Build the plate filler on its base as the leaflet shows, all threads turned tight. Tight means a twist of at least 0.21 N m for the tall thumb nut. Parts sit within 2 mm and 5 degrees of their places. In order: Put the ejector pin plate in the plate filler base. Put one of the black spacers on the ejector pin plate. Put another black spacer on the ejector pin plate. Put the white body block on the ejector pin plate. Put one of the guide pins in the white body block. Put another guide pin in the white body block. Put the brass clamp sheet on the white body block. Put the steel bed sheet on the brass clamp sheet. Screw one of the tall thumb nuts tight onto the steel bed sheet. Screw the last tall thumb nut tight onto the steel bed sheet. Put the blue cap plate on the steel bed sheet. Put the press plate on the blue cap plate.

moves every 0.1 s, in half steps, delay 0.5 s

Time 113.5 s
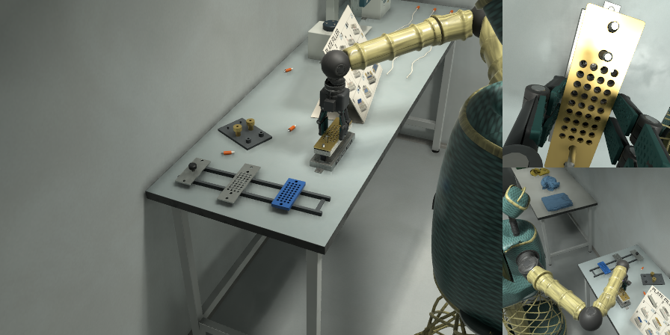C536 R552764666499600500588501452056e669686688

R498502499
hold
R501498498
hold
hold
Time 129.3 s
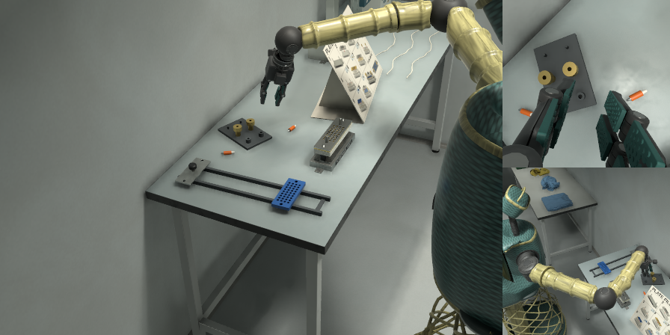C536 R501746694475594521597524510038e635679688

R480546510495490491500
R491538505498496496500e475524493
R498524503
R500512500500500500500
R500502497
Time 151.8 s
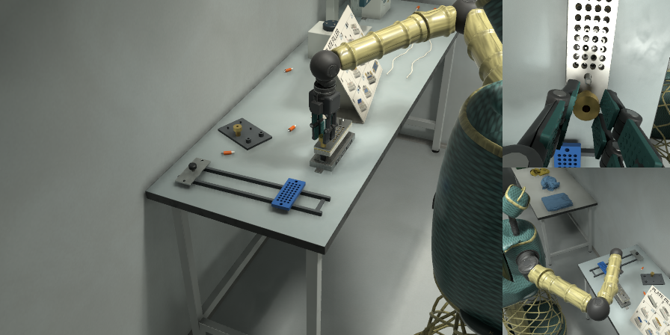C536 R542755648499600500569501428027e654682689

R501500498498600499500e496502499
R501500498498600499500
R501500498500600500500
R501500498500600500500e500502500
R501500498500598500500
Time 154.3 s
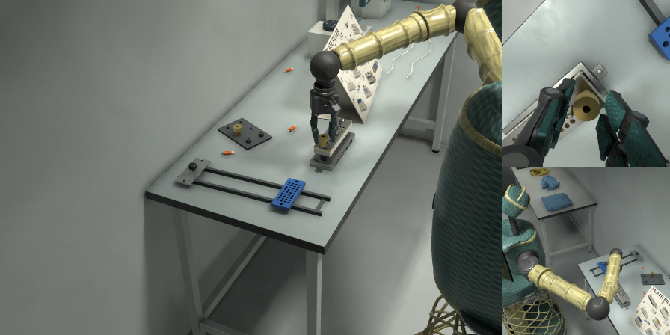C536 R542755648500600500401500483037e654681689

R501500498500402500500
R500500497500402500500e502506501
R498498499500400500500
R500500500500400500500
R498498499502400501500e500500500
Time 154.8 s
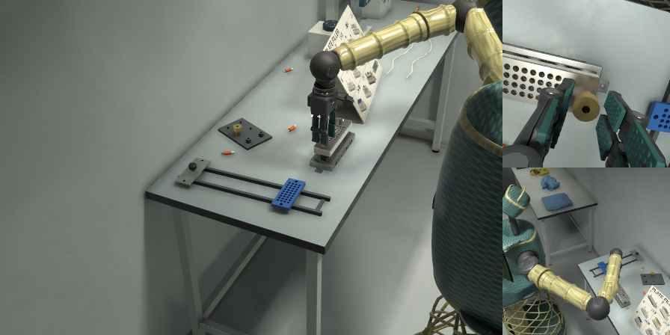C536 R542755648500600500455500410037e654682689

R500500497500402500500
R501500498500402500500
R500498500500400500500e500504500
R501500498500400500500
R498500499500402500500
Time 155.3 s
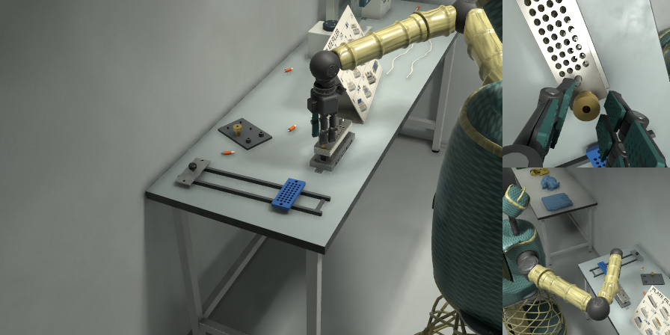C536 R542755648500600500546500411037e654682689

R498498499502402501500e500502500
R500500497502400501500
R501500498500400500500e500504500
R500498500500400500500
R500500500500402500500e500504500
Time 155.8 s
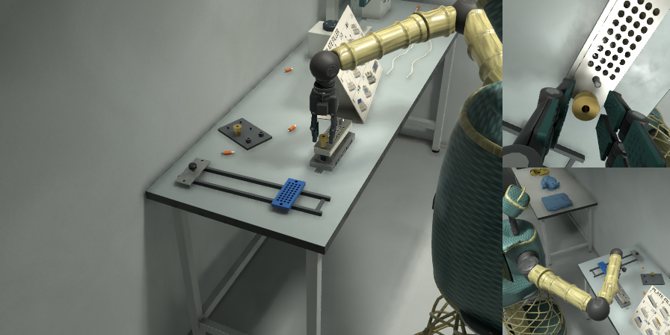C536 R542755648500600500599500484037e654682689

R498498499500402500500
R498498499500408500500
R498500499500422500484e500500500
R501500498500474500500
R501498498500536500500
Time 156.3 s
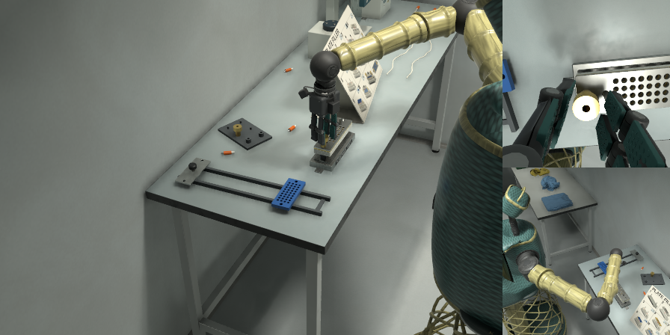C536 R542755648500600500571500570037e654683689

R501498498500578500500e500502500
R501498498500594500500
R501498498500598500500e500502500
R501498498500600500500
R501498498500600500500
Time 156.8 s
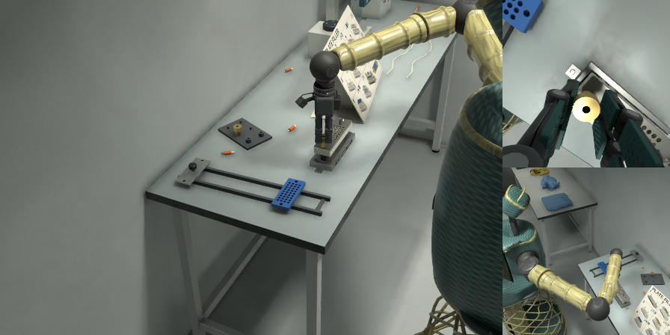C536 R542755648500600500515500599027e654682689

R501498498500600500500e498498499
R501498498500600500500
R501498498500600500500e500502500
R501498498500600500500
R501498498500600500500e500500500
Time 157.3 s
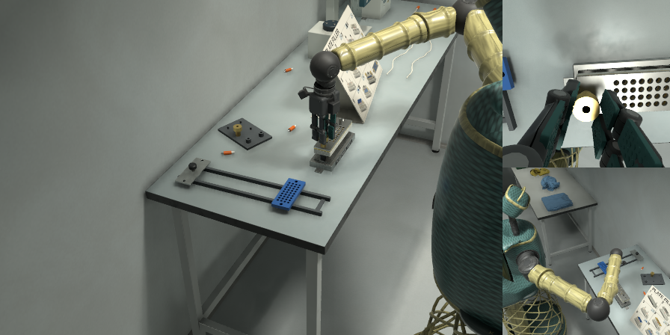C536 R542755648499600500581500559027e654683689

R501498498500600500500
R501498498500600500500e500502500
R501498498500600500500
R501498498500598500500
R501498498500598500500e498496499
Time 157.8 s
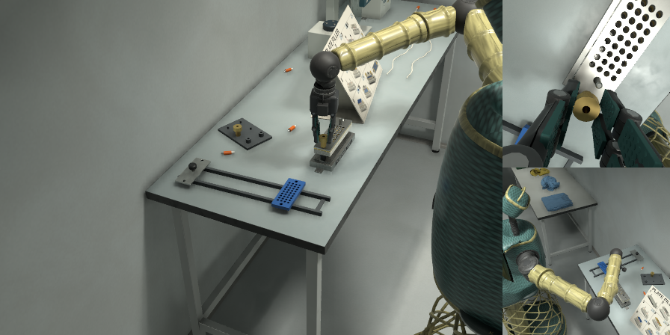C536 R542755648500600501592501460027e654682689

R501498498500600500500
R501498498500600500500e500502500
R500498500500600500500
R500498500500598500500e500500500
R500498500500600500500
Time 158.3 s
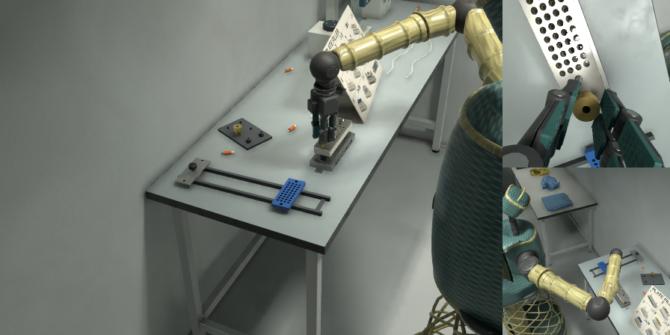C536 R542755648500600501531501405027e654682689

R500498500500600500500e500500500
R501498498500598500500
R501498498500598500500e498498499
R501498498500600500500
R501496498500600500500e498500499
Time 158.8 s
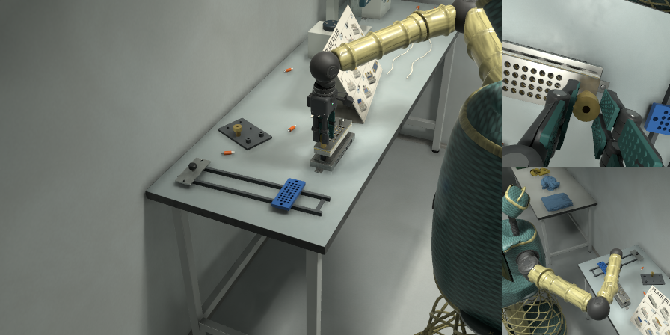C536 R542755648500600500434500425027e654681689

R501496498500594500500
R501496498500584500500
R501496498500558500500e500502500
R501496498500526500500
hold
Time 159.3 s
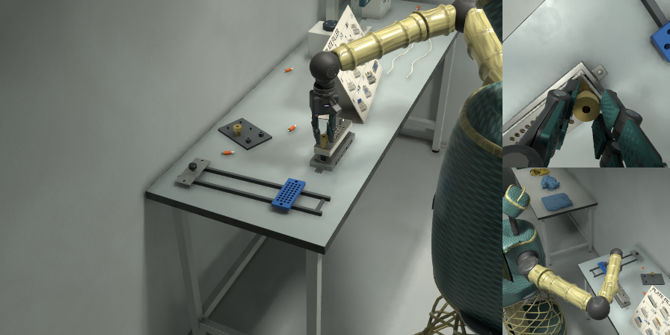C536 R542755648500600500400500499027e654681689

hold
R501498498500500500500
hold
hold
hold
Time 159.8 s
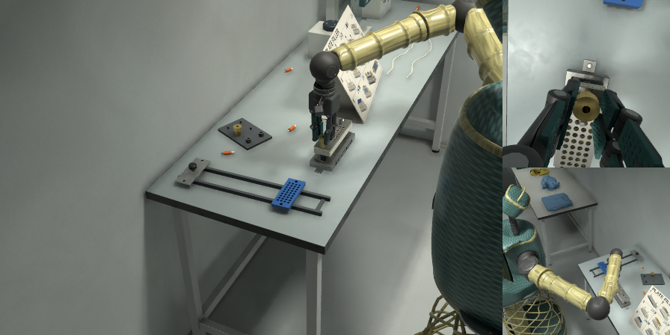C536 R542756648500600500419500558027e654681689

R501498498500466500510
R501496498500432500500
R501496498500412500500e500502500
R498498499500404500500
R498500499500402500500
R498500499502402501500e500504500
R501500498502400501500
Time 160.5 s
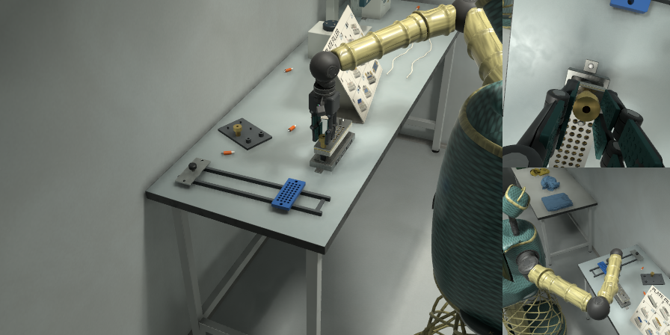C536 R542755648500600500410500544035e654681689

R500500500500400500500
R498498499500402500500e496500499
R498498499501402498500
R501500498500400500500e500506500
R501498498500400500500
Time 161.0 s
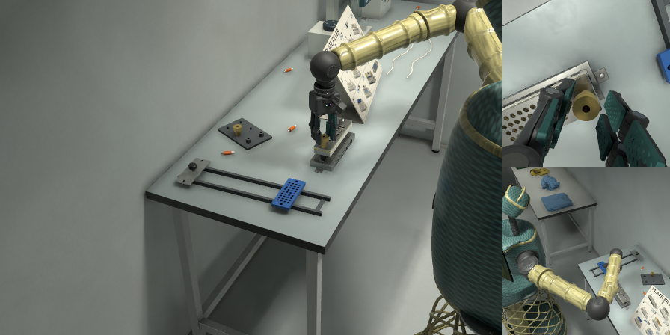C536 R542755648499600500410500457037e654681689

R500500500500400500500e500502500
R498500499500400500500
R500500497500402500500e502506501
R501498498500402500500
R500500500500400500500
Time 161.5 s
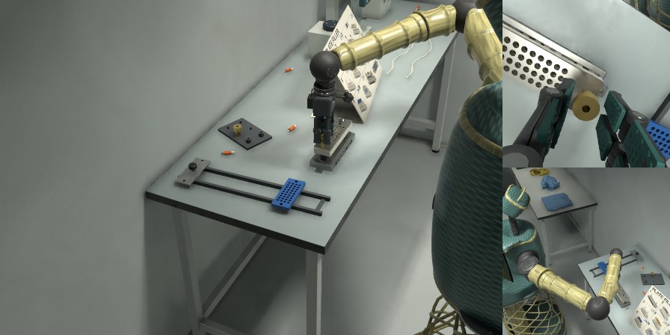C536 R542755648500600500482500402037e654682689

R498498499502400501500e500502500
R500500497500402500500
R501500498500402500500
R500498500500400500500e500504500
R500498500500400500500
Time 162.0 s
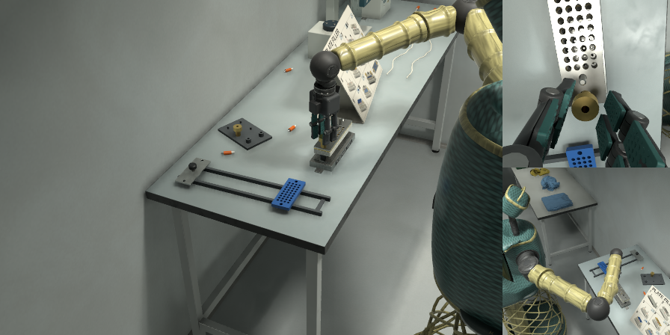C536 R542755648500600500568500427037e654682689

R500500500500402500500
R498498499502402501500e500502500
R500500497500400500500
R501500498500400500500
R498498499500402500500e502504501
